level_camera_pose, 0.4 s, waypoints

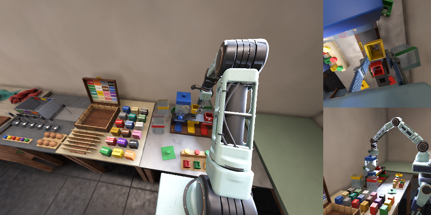R 283 603 556, -1 100 3, 16 -2 99, 55. Base. Camera 832, 0 74 68, 100 0 0
R571651389499600503516498599055 B500500500

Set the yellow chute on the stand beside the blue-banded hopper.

R570656384501600500514500599049
